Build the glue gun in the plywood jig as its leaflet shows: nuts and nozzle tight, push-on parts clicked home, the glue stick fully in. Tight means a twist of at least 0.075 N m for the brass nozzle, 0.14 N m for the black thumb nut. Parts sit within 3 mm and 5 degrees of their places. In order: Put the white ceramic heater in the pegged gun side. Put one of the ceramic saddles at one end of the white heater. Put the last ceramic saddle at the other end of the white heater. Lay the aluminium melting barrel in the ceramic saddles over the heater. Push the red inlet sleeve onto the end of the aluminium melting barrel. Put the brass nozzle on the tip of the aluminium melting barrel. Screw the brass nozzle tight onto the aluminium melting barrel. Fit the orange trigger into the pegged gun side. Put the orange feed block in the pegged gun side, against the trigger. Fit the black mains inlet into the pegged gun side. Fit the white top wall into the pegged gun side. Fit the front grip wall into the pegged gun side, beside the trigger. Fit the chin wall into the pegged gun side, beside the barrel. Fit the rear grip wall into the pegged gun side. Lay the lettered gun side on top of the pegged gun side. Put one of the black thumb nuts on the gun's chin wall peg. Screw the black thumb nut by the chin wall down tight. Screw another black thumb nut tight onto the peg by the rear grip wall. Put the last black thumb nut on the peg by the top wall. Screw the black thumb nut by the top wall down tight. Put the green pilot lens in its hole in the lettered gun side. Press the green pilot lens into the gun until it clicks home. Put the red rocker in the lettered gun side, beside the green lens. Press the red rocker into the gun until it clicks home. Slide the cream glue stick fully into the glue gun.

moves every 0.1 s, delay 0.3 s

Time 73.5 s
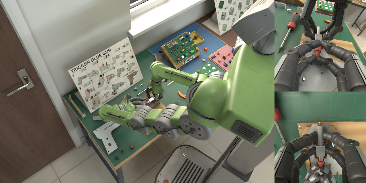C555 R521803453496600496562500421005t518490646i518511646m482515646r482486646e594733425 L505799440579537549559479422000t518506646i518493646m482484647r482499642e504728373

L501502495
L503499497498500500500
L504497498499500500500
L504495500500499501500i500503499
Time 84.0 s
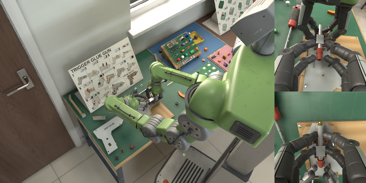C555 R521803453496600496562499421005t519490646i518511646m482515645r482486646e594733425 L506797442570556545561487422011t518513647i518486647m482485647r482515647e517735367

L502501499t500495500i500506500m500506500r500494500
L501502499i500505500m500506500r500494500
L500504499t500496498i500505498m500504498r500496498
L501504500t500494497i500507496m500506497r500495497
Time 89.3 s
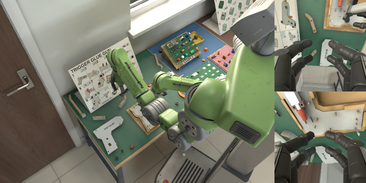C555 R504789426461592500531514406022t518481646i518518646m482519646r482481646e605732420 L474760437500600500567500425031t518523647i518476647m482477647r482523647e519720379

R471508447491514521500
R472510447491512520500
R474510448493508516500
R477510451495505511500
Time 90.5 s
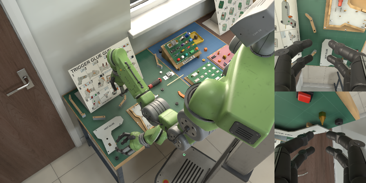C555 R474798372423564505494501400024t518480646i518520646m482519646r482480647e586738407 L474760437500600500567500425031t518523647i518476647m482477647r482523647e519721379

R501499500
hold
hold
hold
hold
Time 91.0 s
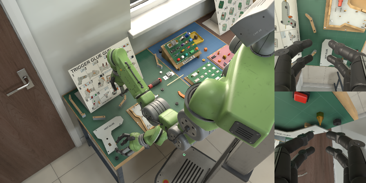C555 R474798372424564505494501400024t518480646i518520646m482519646r482480647e586738407 L474760437500600500567500425031t518523647i518476647m482477647r482523647e519721379

R502498500499500500500
R503497500
hold
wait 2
R501510499
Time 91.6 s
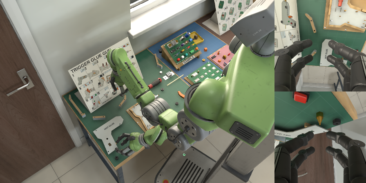C555 R474797372424564504494500400024t518480646i518520646m482519646r482480647e587738407 L474760437500600500567500425031t518523647i518476647m482477647r482523647e519721379

R501520499
R501523499500501500500
R500520499t500503500i500498500m500498500r500503500
R501513500t500505500i500496500m500496500r500505500
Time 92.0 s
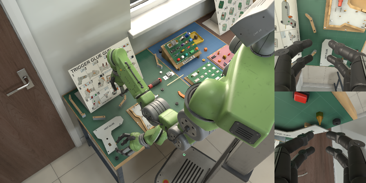C555 R474800372424564504494500400024t518480646i518520646m482519646r482480647e586739406 L474760437500600500567500425031t518523647i518476647m482477647r482523647e519721379

R501505500t500505500m500496500r500505500
R501500500t500505500i500496500m500496500r500505500
Rt500505500i500496500m500496500r500505500
Rt500505500i500496500m500496500r500505500
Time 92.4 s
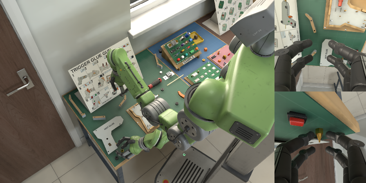C555 R474807372424564505493500400019t518483646i518518646m482518646r482482647e584739405 L474760437500600500567500425031t518523647i518476647m482477647r482523647e519721379

R501500500t500500499i500501500m500495500r500505500
Rt500499499m500495500r500505500
Rm500495500r500505500
Rm500495500r500505500
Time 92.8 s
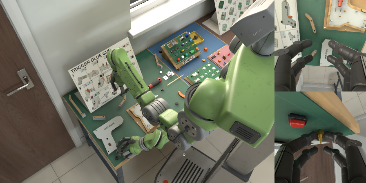C555 R474807372424564505493500400012t518487647i518515647m482513646r482488647e584739405 L474760437500600500567500425031t518523647i518476647m482477647r482523647e519721379

Rm500495500
Rt500505498i500493497m500493496r500508496
Rt500511496i500484494m500485492r500516491
R501498500t500515494i500478491m500480489r500522488
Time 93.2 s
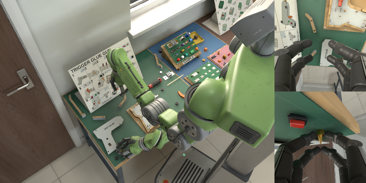C555 R474807372424564505493500400014t518486646i518516646m482508647r482494647e584739405 L474760437500600500567500425031t518523647i518476647m482477647r482523647e519721379

R501487500t500510496i500486495m500486493r500514492
R501474503498501501500t500506498i500492498m500492496r500509496
R504468513488507502500i500491497m500491496
R507470525477515503500t500508497i500488495m500488494r500512494
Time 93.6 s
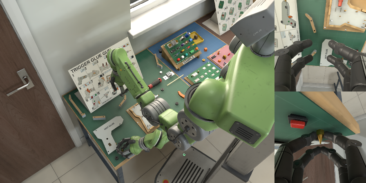C555 R474807372424565505493500400010t518488646i518513645m482506646r482495646e584739405 L474760437500600500567500425031t518523647i518476647m482477647r482523647e519721379

R510476540468521503500t500510496i500486494m500486493r500514493
R512483551463524503500t500511495i500484493m500484492r500516491
R514489557460525502500t500512494i500482492m500482491r500518490
R514491559459525502500t500514494i500480491m500480490r500520489
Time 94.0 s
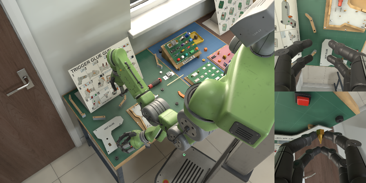C555 R476795379423563501480477405010t518488646i518514646m482506646r482495646e594740413 L474760437500600500567500425031t518523647i518476647m482477647r482523647e519721379

R514492559459525501500
R514493559459525500500
R514493557460523499500
R513493554462522498500
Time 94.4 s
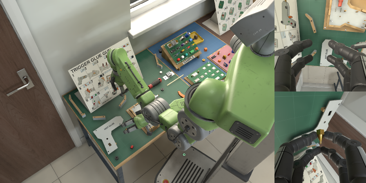C555 R481790402421560493453431445009t518488646i518514646m482506646r482496646e608739419 L474760437500600500567500425031t518523647i518476647m482477647r482523647e519721379

R511494547466519498500
R509495540470516498500
R507496532476513498500
R505496524482509498500
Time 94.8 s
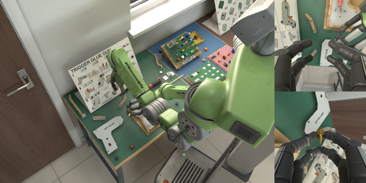C555 R487787426419557486442419507009t518488646i518514646m482506646r482496646e612739418 L474760437500600500567500425031t518523647i518476647m482477647r482523647e519721379

R504498512490505498500t500511495i500483493m500484492r500517491
R502499504t500507497i500490496m500490495r500511495
Rt500505498i500492497m500492496r500508496
hold
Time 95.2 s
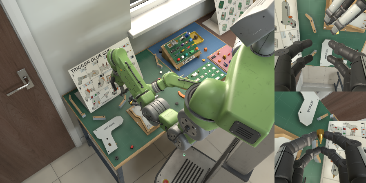C555 R489785438418554481444428542009t518488646i518514646m482506646r482496646e610739418 L474760437500600500567500425031t518523647i518476647m482477647r482523647e519721379

Rr500509496 B499500499
B496497490
B489493473
B482488455
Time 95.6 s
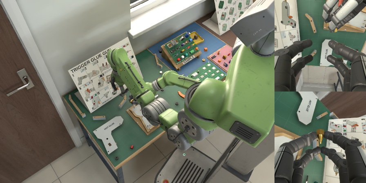C555 R490785439418554481444429543010t518488646i518514646m482506646r482495646e610739418 L474760437500600500567500425031t518523647i518476647m482477647r482523647e519721379

R505498500500500501500 B476484443
B474483438
B475484439
B479486448
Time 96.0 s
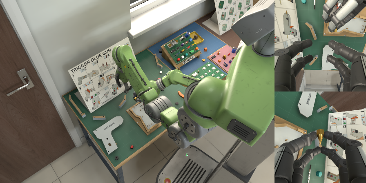C555 R502786447417554489448429548011t518488646i518514646m482506646r482495646e624739415 L486761447501600501560500420031t518523647i518476647m482477647r482523647e529721386

L496501499500500500500 B485490464
B493496483
hold
hold
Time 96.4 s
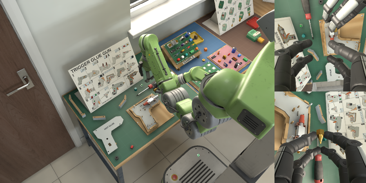C555 R528785459415553502456429555011t518488646i518514646m482506646r482495646e639739410 L513760462500600500547500412031t518523647i518476647m482477647r482523647e541721394

hold
hold
hold
hold
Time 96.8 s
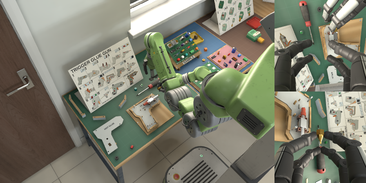C555 R530786461416554504457429556011t518488646i518514646m482506646r482495646e642739409 L515761464500600500544500410031t518523647i518476647m482477647r482523647e543721396

hold
hold
hold
hold
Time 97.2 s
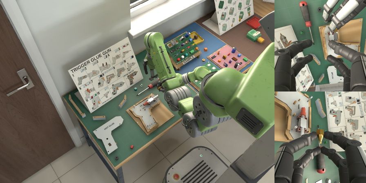C555 R531785461416554504458429556011t518488646i518514646m482506646r482495646e642739409 L516760464500600500544500410031t518523647i518476647m482477647r482523647e544721396

R504511502 L501502497502509498500
R507524505 L502506496503518497500e498505493
R509533507 L501510494505526496500
R509535508 L501512494507530495500
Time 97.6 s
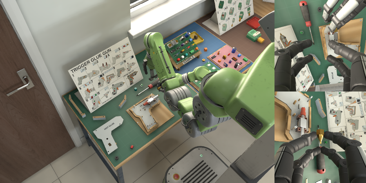C555 R531786461416554504457429556010t518488646i518514646m482506646r482495646e642739409 L516760464500600500543500410031t518523647i518476647m482477647r482523647e543721395

R508532508 L500514493509536494500
R507525506 L501516493510540495500
R505514503t500508497i500490497m500489496r500511495 L501517492513542496500
Rt500506497i500492497m500491496r500509496 L502517491515543497500
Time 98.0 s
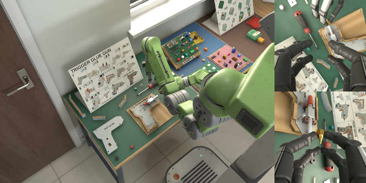C555 R535800465416554504457429556011t518488646i518514646m482506646r482495646e639742411 L517765463508599507505507400031t518523647i518476647m482477647r482523647e542726390

R500499499500500499500 L502517491516543498500
R500499499 L501517492518543499500
L501517492519542500500
L501517492521542501500
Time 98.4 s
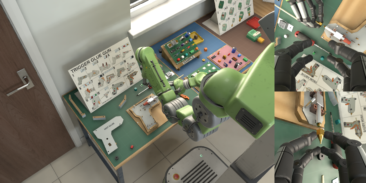C555 R536805466416554504458429556011t518488646i518514646m482506646r482495646e639743412 L517772460521596517449526418031t518523647i518476647m482477647r482523647e541733384

L502517492522541502500
L502517492524540503500
L501517492525539505500
L501517492526537506500
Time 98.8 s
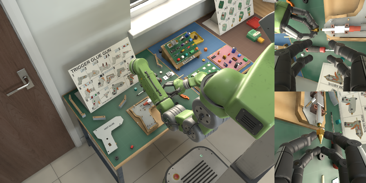C555 R536805466416554504457430556011t518488646i518514646m482506646r482495646e639743412 L518779457534590527414541472031t518523647i518476647m482477647r482523647e541738378

L502517493526535506500
L502516493526532506500
L501514494524528507500
L501512494521523506500
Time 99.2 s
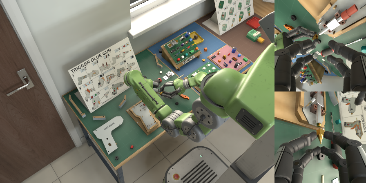C555 R536805466416554504457429556011t518488646i518514646m482506646r482495646e639743412 L519786454546581535413534535031t518523647i518476647m482477647r482523647e541742374

L501509495517518505500
L501507496514513504500
L501504498508508503500
hold
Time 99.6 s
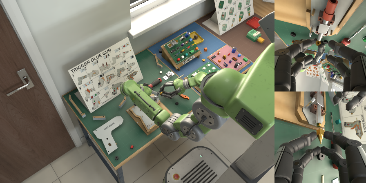C555 R536805466416554504457430556011t518488646i518514646m482506646r482495646e639743412 L519792453554574541430512570031t518523647i518476647m482477647r482523647e540743372

hold
L501499499
L501500499
L500504498500499500500
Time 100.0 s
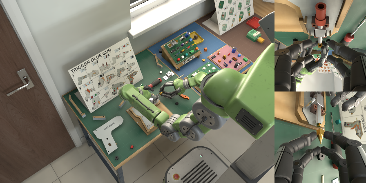C555 R536805466416554504457429556011t518488646i518514646m482506646r482495646e639743412 L519794452556571543439500580031t518523647i518476647m482477647r482523647e540743371

L499510498
L499512498500499501500
L500511499t500497500i500504499m500503500r500496499
L501507499t500495500i500506499m500505500r500494499
L501503499t500495500i500506500r500494500
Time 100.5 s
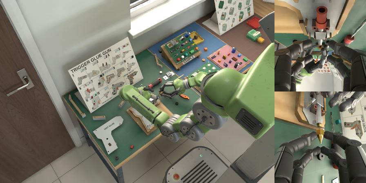C555 R536805466416554504457429556011t518488646i518514646m482506646r482495646e639743412 L519796451556570543439500579031t518523647i518476647m482477647r482523647e540743371

L501501499t500495500i500505500m500505500r500495500
Lt500495500i500505500m500505500r500495500
Lt500495500i500505500m500505500r500495500
Lt501500500i500501500m500505500r500495500
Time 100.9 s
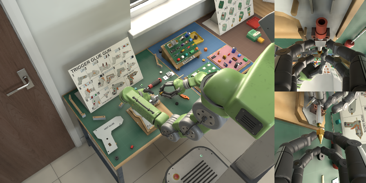C555 R536805466416554504457430556011t518488646i518514646m482506646r482495646e639743412 L519799451555571544438500579022t518519647i518481646m482480647r482518646e540743371

Lt500501499i500500499m500505500r500495500
L501501500i500500499m500505500r500495500
L501502500m500505500r500495500
Lm500505500r500495500
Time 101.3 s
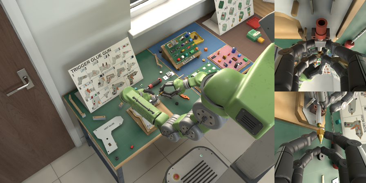C555 R536805466416554504457429556011t518488646i518514646m482506646r482495646e639743412 L519799451555571544438500579018t518517647i518483647m482487647r482512647e540743371

Lm500505500r500496500
Lt500494498i500509497m500508496r500492496
Lt500482492i500526488m500524485r500476485
Lt500472485i500539476m500537472r500463471
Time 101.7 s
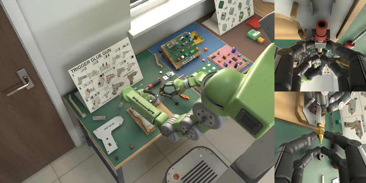C555 R536805466416554504457429556011t518488646i518514646m482506646r482495646e639743412 L519800451555571543438500579019t518517646i518482647m482492647r482507647e540743371

Lt500471483i500541473m500539470r500461469
Lt500471483
hold
L501499500t500472484
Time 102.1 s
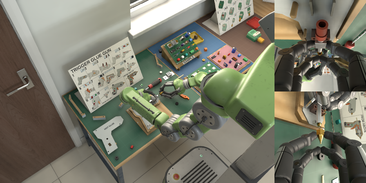C555 R536805466416554504457429556011t518488646i518514646m482506646r482495646e639743412 L519800451555571544438500579013t518514645i518485646m482495645r482504645e540743371

Li500541473
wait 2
R499500498501501500500
R498500496501502500500
R497501495501502500500
R497501495
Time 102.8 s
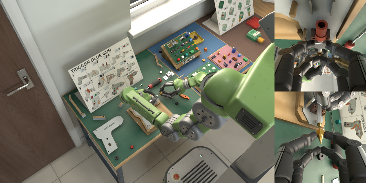C555 R536805466416554504457429556011t518488646i518514646m482506646r482495646e639743412 L519800452555571544438500579013t518514645i518485646m482495645r482504645e540743371

R497500496
R497499496
R498499497
hold
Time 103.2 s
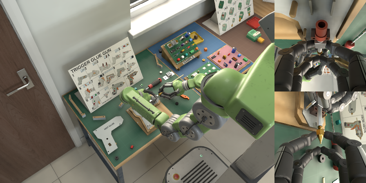C555 R534806464416554507458429556011t518488646i518514646m482506646r482495646e639743411 L519800452555571544438500579013t518514645i518485646m482495645r482504645e540743371

R500500499t501507498i499489496m500489495r500511495
Rt501509497i499487495m500487494r500513494
Rt500511495i499484493m500484492r500517491
R500499499496500497500t500512495i499481492m500482491r500518490
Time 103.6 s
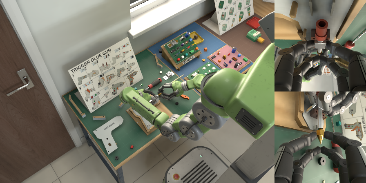C555 R533805464416554507458429556010t518488646i518514646m482506646r482495646e639743411 L519800452555571543438500579013t518514645i518485645m482495645r482504645e540743371

R499499499491500493500t500513494i499480491m500480490r500520489
R499499499485500488500i499480491
R500499500480500484500i499480491
R500498500477500481500i499480491
